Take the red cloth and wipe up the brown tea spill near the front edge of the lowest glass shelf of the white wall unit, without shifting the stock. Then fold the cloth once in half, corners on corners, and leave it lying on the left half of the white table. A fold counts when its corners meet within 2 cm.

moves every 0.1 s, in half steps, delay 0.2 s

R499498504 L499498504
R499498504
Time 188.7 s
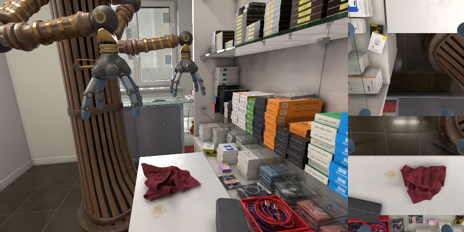C514 R445530409500600500563500578196t500390679i609500679m500609679r391500679e341465424 L514531514500600500437500422195t500610679i610500679m500390679r390500679e410465519

hold
Re505504496 Le505506496
R499496503e504508494 L499498503e504510494
Re504512492 Le504512492
Re506512492 Le506512492
Re506514492 Le506516492
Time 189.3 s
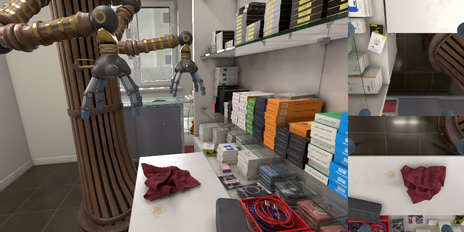C514 R444530409500600500563500578196t500390679i609500679m500609679r391500679e341466424 L514531514500600500437500422195t500610679i610500679m500390679r390500679e410466519

Re506516492 Le506518492
Re507520489 Le507520489
Re507522489 Le507522489
Re507522489 Le509524488
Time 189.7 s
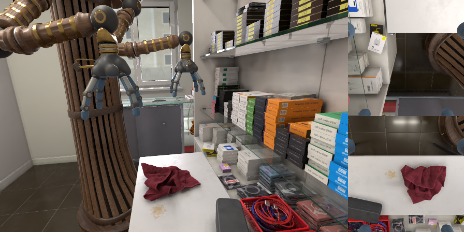C514 R444530409500600500563500578196t500390679i609500679m500609679r391500679e341470422 L514531514500600500437500422195t500610679i610500679m500390679r390500679e410470517

Re508524487 Le509524488
Re508526487 Le510526486
Re508526487 Le510528486
R501496502e510526486 Le510528486
